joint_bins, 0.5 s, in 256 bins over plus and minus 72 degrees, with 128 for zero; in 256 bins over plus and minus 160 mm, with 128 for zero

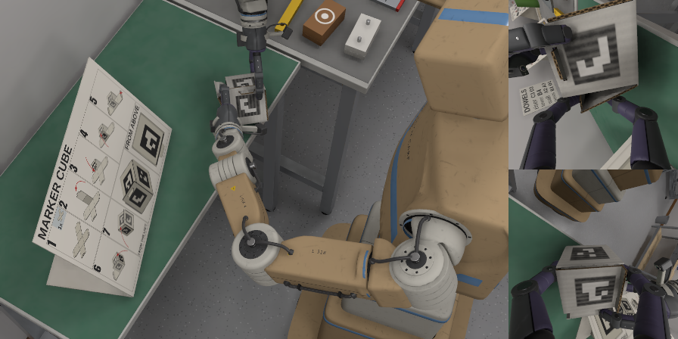R joints 93 16 -127 47 -47 62 22, 469 -168 947, -25 56 -79, -36 70 61, 82, tips 0 -55 146, 0 43 146. L joints 66 8 -88 67 -19 -6 59, 531 -101 950, 41 -76 -50, -9 51 -85, 34, tips 0 25 146, 0 -25 147. Torso joints 554. Base. Camera 148 745 2398, 16 -43 -89, -94 -34 0

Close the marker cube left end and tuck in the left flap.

128 128 128 128 128 128 128 135 128 128 128 128 128 128 128 128 130 131 127 125 131 42 128 127 128 128 128 128 128 128 128 128
